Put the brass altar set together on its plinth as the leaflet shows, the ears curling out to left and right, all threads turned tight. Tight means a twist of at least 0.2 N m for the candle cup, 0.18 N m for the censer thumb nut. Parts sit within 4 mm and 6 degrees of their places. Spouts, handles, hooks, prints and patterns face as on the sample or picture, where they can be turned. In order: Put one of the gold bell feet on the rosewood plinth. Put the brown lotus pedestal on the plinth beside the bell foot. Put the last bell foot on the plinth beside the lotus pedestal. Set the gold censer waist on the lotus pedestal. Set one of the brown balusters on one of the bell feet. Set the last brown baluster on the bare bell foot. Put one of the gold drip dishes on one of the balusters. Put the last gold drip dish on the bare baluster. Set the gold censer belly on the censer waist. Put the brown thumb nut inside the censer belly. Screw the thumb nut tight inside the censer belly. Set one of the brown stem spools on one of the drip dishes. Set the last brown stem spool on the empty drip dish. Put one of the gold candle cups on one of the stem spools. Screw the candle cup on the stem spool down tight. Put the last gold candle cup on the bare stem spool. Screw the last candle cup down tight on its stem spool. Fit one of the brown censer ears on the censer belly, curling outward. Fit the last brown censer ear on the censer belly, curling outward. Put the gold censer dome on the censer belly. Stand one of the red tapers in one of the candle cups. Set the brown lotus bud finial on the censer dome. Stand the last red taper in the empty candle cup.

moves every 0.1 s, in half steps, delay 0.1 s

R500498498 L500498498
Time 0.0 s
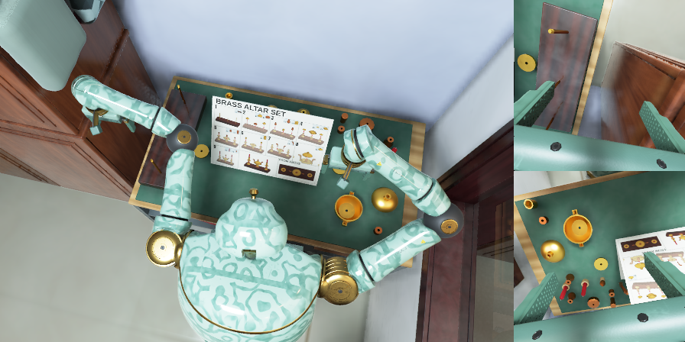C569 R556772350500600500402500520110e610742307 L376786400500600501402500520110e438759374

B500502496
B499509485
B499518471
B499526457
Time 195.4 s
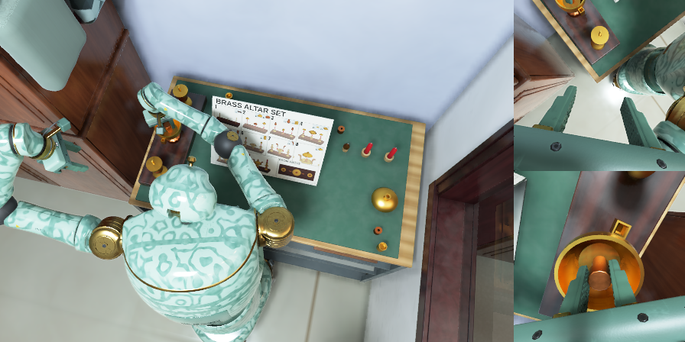C569 R409826418500600499407500463026e470787382 L366759361528595515544501410058e311761325

hold
R500500500500498500511
hold
hold
R499498498500500500500
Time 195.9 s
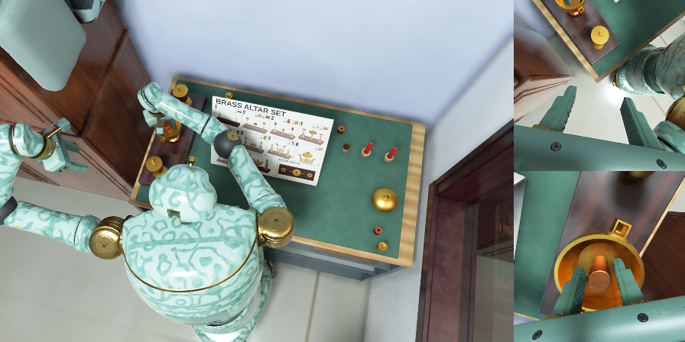C569 R409826418500600499407500463037e469787382 L366759361528595515544501410058e311761325

R501498498500498500500
R502498499502478501500
R500498500502452501500e515482509
R499498498500424500500e514462507
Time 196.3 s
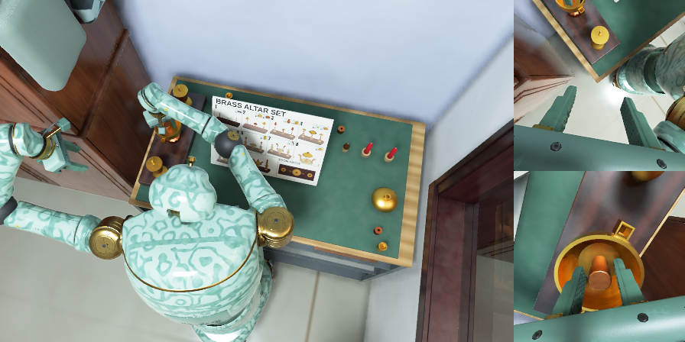C569 R409826418500600500415500447037e471785383 L366759361528595515544501410058e311761325

R502498499500406500500
R502498499500396500500
R499498498500394500500
R500498500500394500500
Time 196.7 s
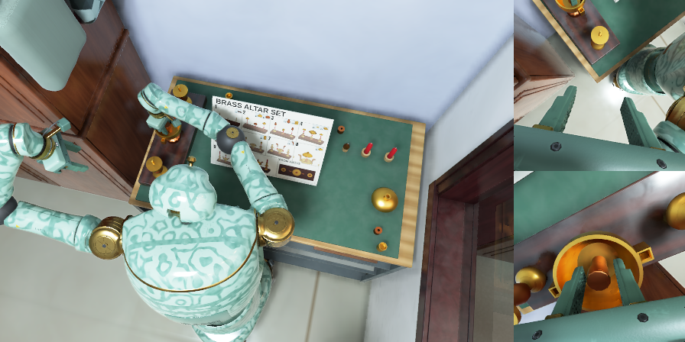C569 R409826418500600500465500406037e472781383 L366759361528595515544501410058e311761325

R502498499500394500500
R502498499500394500500
R499498498500394500500
R500498500500394500500
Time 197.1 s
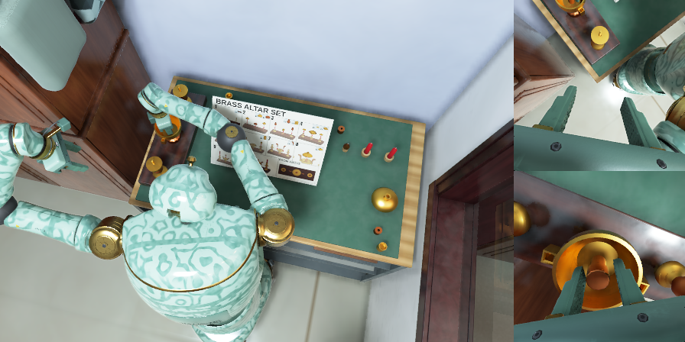C569 R409826418500600500542500409037e473778384 L366759361528595515544501410058e311761325

R502498499500394500500
R501500498500394500500
R499500498500394500500
R500498500500394500500
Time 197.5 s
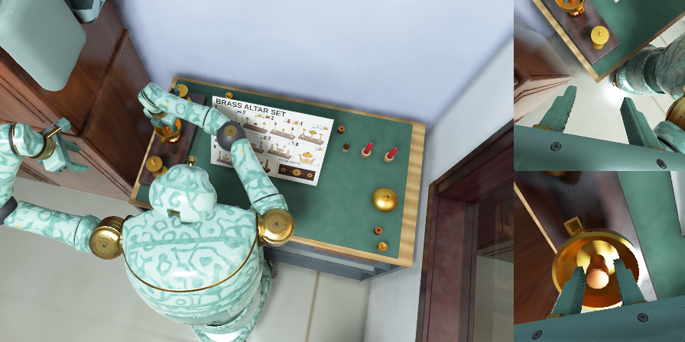C569 R409826418500600500597500477037e473775383 L366759361528595515544501410058e311761325

R500498500500394500500
R500498500500394500500
R499498498500394500500e502502499
R499498498501394502500
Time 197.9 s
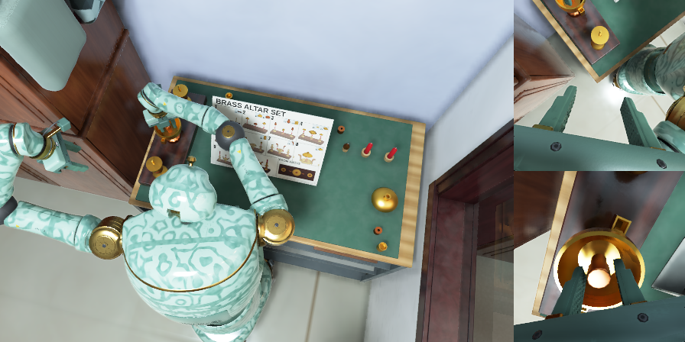C569 R409826418500600500590500545037e472773383 L366759361528595515544501410058e311761325

R502500499500394500500
R502498499500394500500
R499498498500394500500
R500498500500394500500
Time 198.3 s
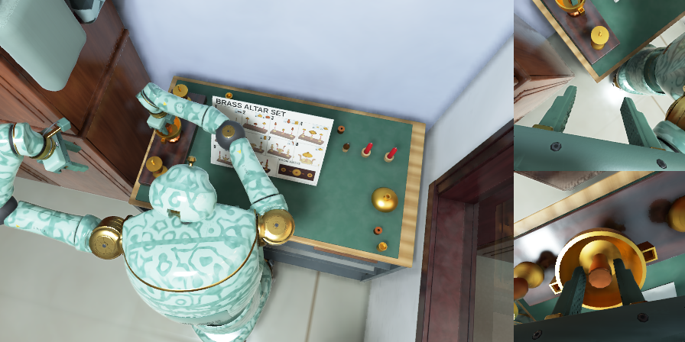C569 R409826418500600500521500598037e473772383 L366759361528595515544501410058e311761325

R500500500500392500500
R501500498500394500500
R501498498500394500500
R500498500500394500500
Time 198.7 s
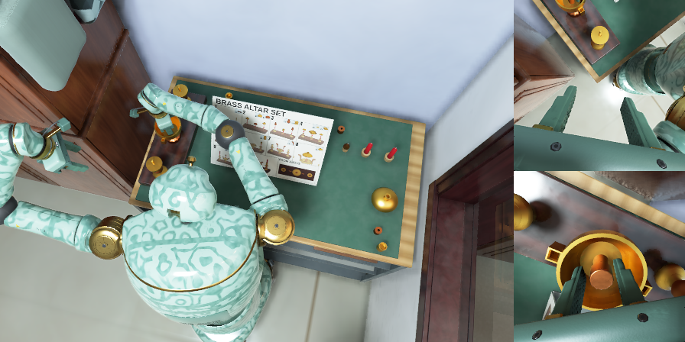C569 R409826418500600500453500588037e473771383 L366759361528595515544501410058e311761325

R500498500500394500500
R501498498500394500500
R501498498500394500500
R500500500498398501500
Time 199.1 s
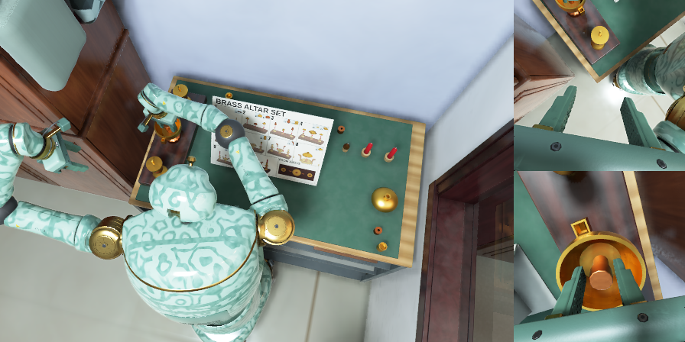C569 R409826418500600500404500527037e473769383 L366759361528595515544501410058e311761325

R500500500500404500500
R499498498500436500500
R502498499500474500500
hold
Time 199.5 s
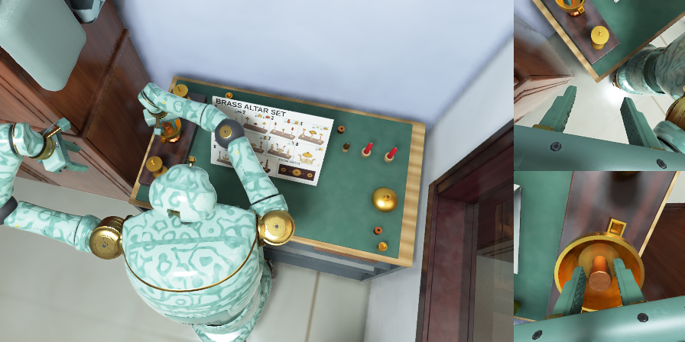C569 R409826418499600500404499470037e472768382 L366759361528595515544501410058e311761325

hold
R499498498500502500484
hold
hold
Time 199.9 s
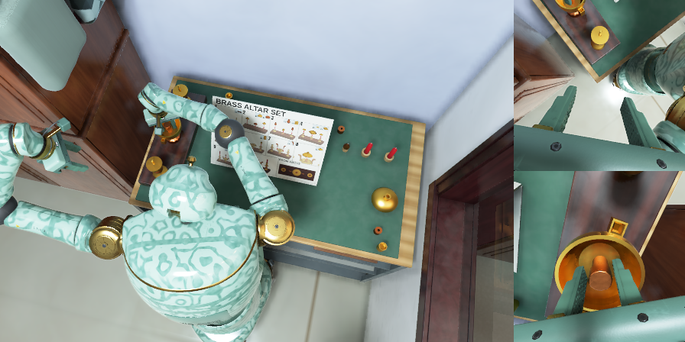C569 R409826418499600500404499471026e472768382 L366759361528595515544501410058e311761325

hold
hold
R502498499500520500494
R502498499500548500500
R502498499500576500500e501512504
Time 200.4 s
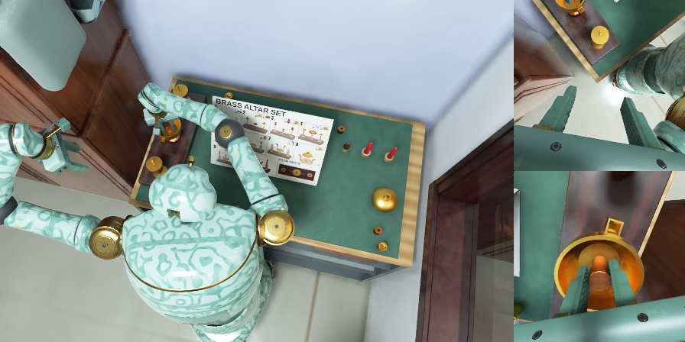C569 R409826418499600500401499487026e472768383 L366759361528595515544501410058e311761325

R502498499500596500500
R502498499500604500500
R501498498500478500500
hold
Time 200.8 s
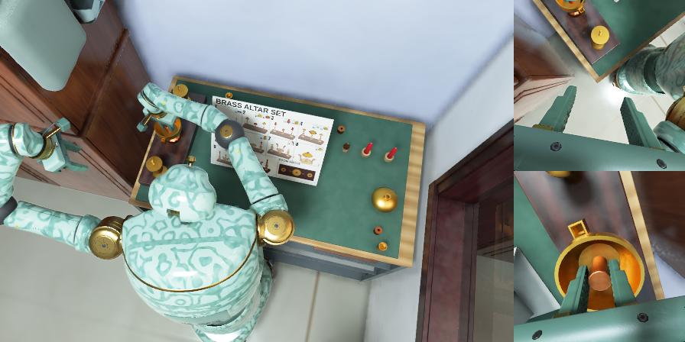C569 R409826418499600500408499539026e473770383 L366759361528595515544501410058e311761325

hold
hold
hold
R502498499500520500500
R502498499500538500500
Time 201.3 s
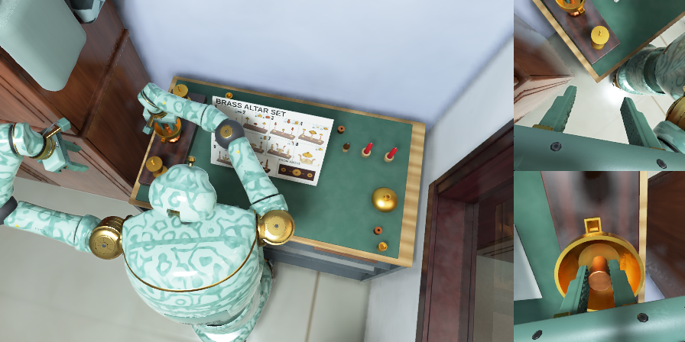C569 R409826418499600500401499515026e472770383 L366759361528595515544501410058e311761325

R502498499500530500500
R501498498500514500500
hold
hold
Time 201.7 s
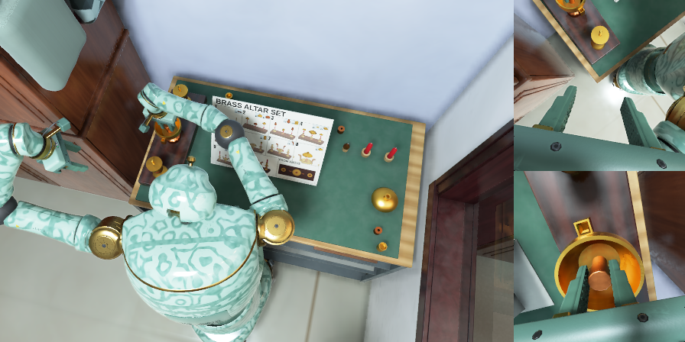C569 R409826418499600500405499531026e472770383 L366759361528595515544501410058e311761325

R501498498500502500512
hold
hold
hold
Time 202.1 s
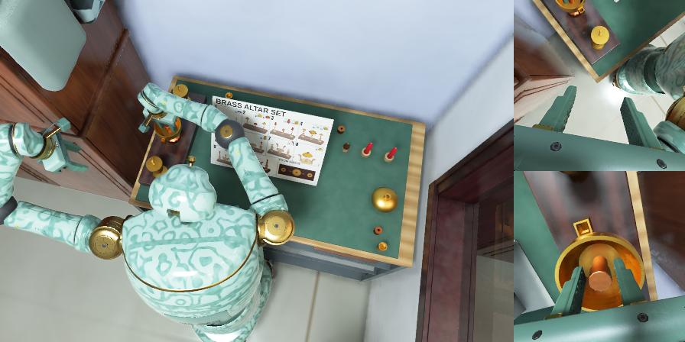C569 R409826418499600500405499532038e473770383 L366759361528595515544501410058e311761325

hold
hold
R502482499
R502462499
R508436498500502500500
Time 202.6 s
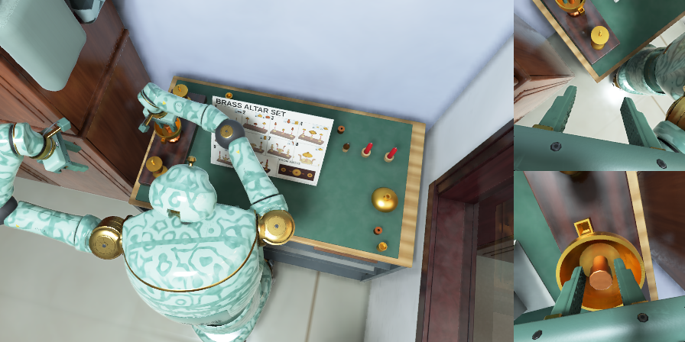C569 R409824418499600500405499532038e473767382 L366759361528595515544501410058e311761325

R515418496498504501500
R540412494496510501500
R562416492494516502500
R579424492492520502500
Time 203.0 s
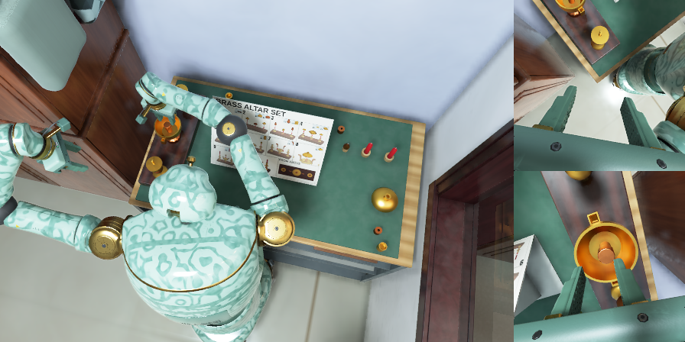C569 R413809418499600499407499535038e477759382 L366759360528595515544501410058e311761325

R589432491491522504500
R593438492491524504500e597472508
R594442496491524504500
R597448500491524504500
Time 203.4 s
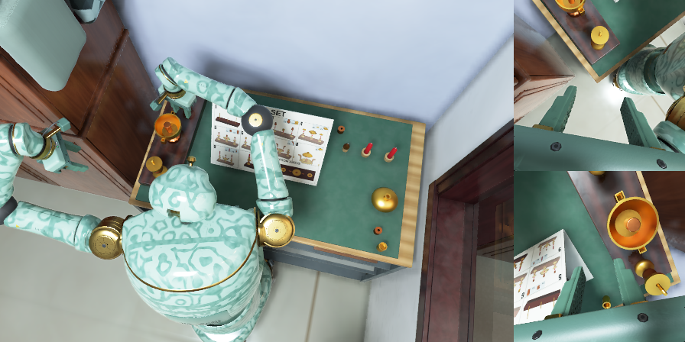C569 R431794416495600494413499550038e496750384 L366759361528595515544501410058e311761325

R599452501491526504500
R601458507491526504500
R602464513491526504500
R603472517491526506500
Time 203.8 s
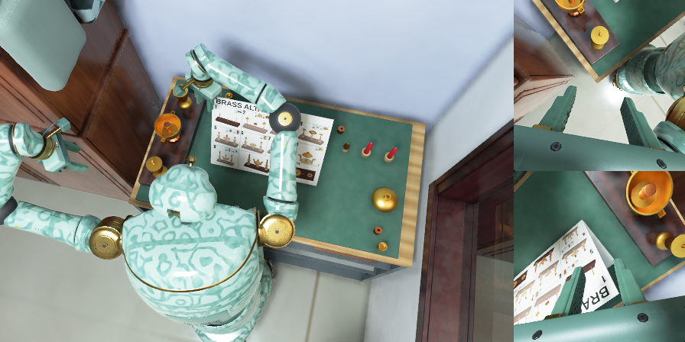C569 R455782418489599489426499567038e520746381 L366759361528595515544501410058e311761325

R604478520493528506500
R605486522493528506500
R605494524495526505500
R604500527495526505500
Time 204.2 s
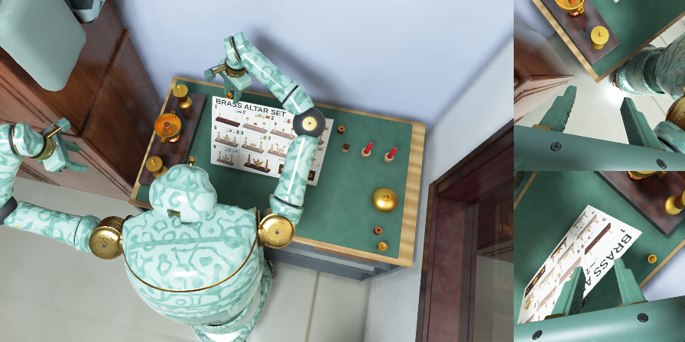C569 R475778422482597487439499580038e532746378 L366759361528595515544501410058e311761325

R604506527496526507500
R604514525496526507500
R603522523496528507500
R601526521498528507500
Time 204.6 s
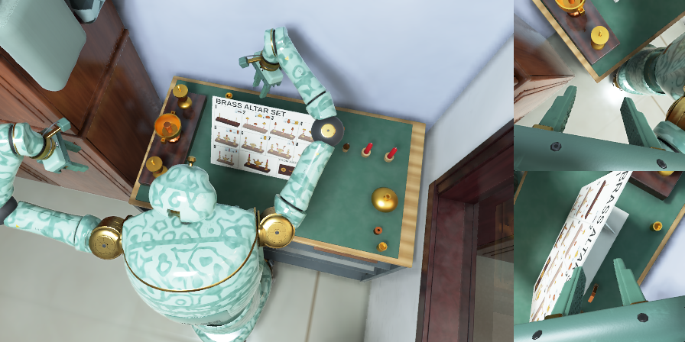C569 R500780428472595488459499591038e547751372 L366759361528595515544501410058e311761325

R598532520498526507500
R597540516498526507500
R596548512498526507500
R593552507500526506500
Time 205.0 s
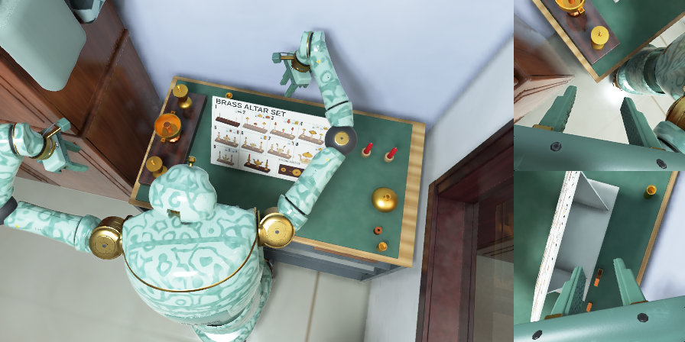C569 R522788433465593493478499598038e557758368 L366759361528595515544501410058e311761325

R589556502500526506500
R586562498500526506500
R583566495500526508500
R582568491500526508500
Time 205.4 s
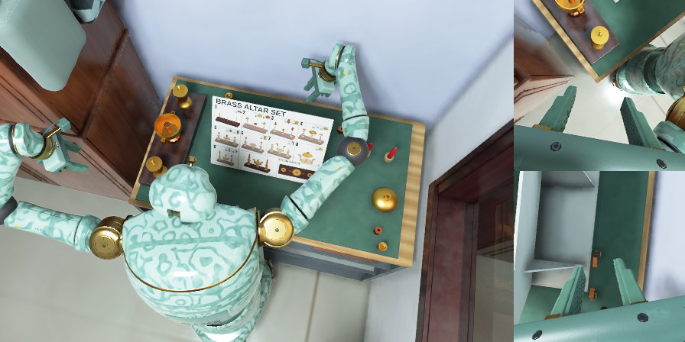C569 R541801433459591500498499600038e566766361 L366759361528595515544501410058e311761325

R580572490502526506500
R576576489502526506500
R571578488502526508500
R565582487502526508500
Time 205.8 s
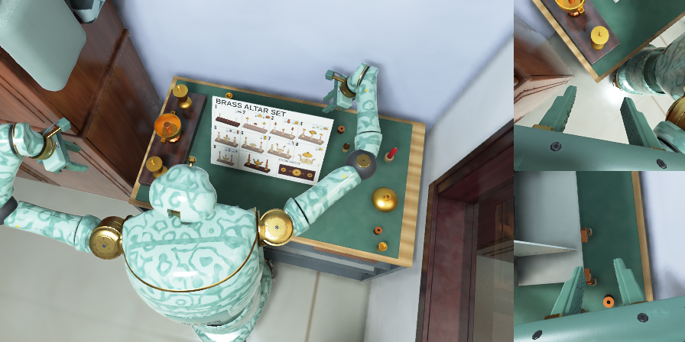C569 R558818431454588509517500598038e572775354 L366759361528595515544501410058e311761325

R561586486502526508500
R551582489502524506500
R543574489503522505500
R529556492503518503500
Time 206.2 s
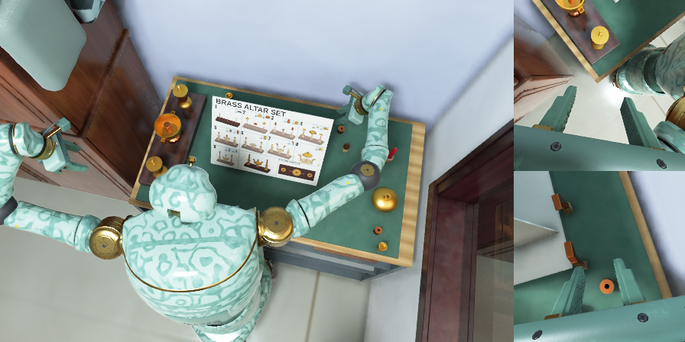C569 R569834429452586517534500594038e574782350 L366759361528595515544501410058e311761325

R517538495503512503500
R508518498
R503504497
hold
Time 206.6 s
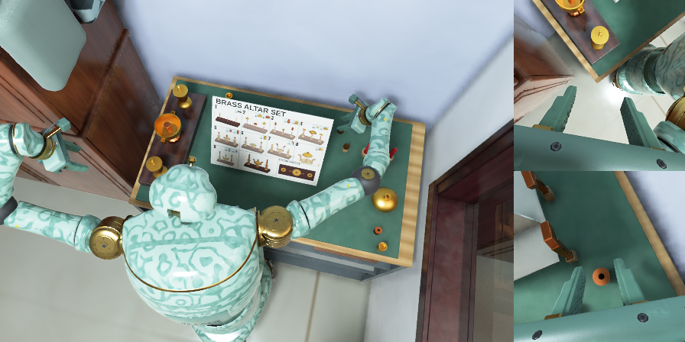C569 R574843428451584523542499591038e576785348 L366759361528595515544501410058e311761325

hold
R499514498499500498506
R499532498
R498540499
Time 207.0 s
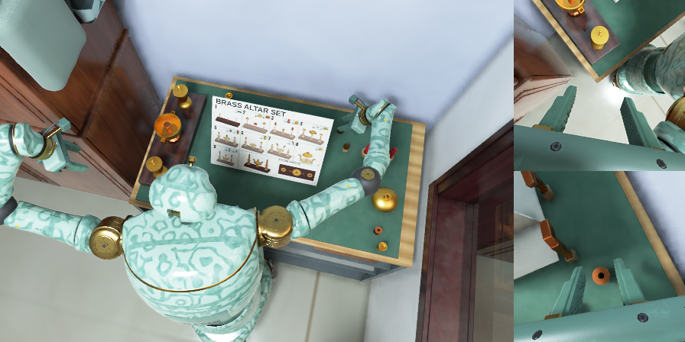C569 R574846428452585523542499591044e575786348 L366759361528595515544501410058e311761325

R499540498
R499532498
R500522500
R500512500
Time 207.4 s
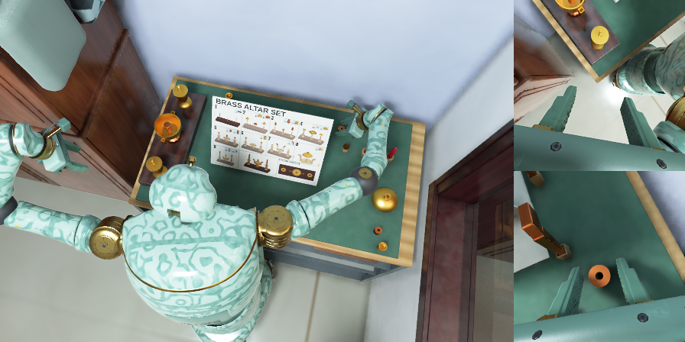C569 R574853428452585523542499591044e575789349 L366759361528595515544501410058e311761325

hold
R499498498
hold
R500498500500500500460
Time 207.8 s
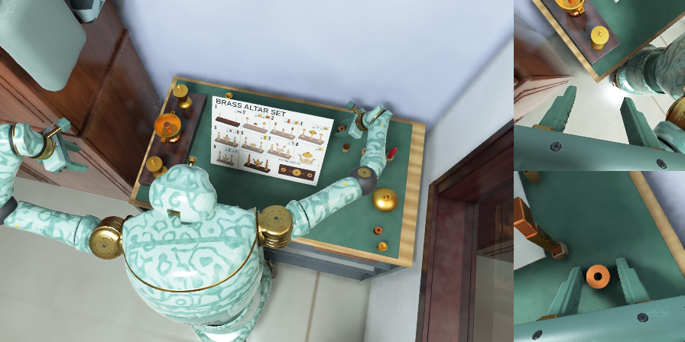C569 R574855428452585523542499591044e574790350 L366759361528595515544501410058e311761325

R500498500500500500460
R499500498500500500460
hold
hold
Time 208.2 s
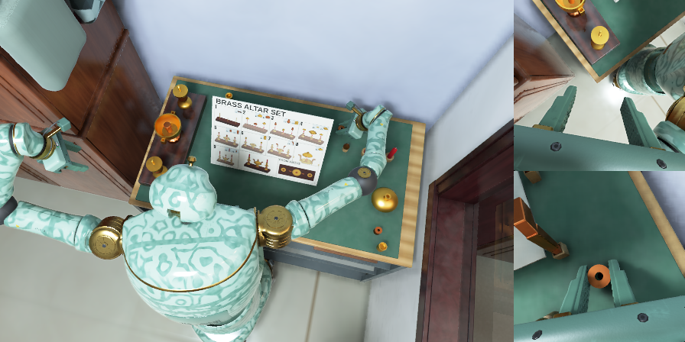C569 R574855428452585523542499591025e574790350 L366759361528595515544501410058e311761325

hold
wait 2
R500484500
R500468500
R494446502
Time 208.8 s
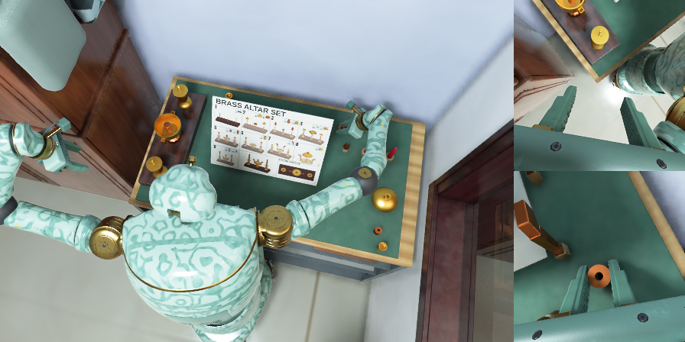C569 R574853428452585523542499591025e575789349 L366759361528595515544501410058e311761325

R485430504
R466420513498502501500
R449416519498506501500
R434420525500506500500
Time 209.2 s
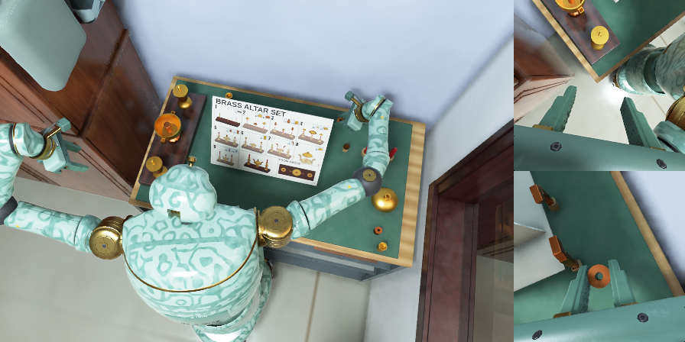C569 R567835430453585523544500590025e576783347 L366759361528595515544501410058e311761325

R427428527501506502500
R418436527501508502500
R414440528500508500500
R414444528500508500500e486478526
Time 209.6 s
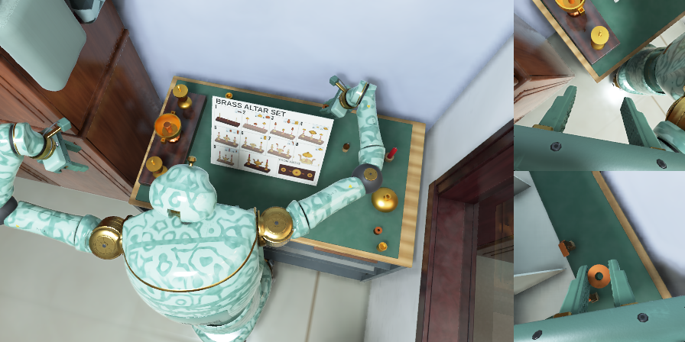C569 R550821436454585526549500587025e575779350 L366759361528595515544501410058e311761325

R412448529500508500500
R408452528500510500500
R406454527502510499500
R406458527502510499500
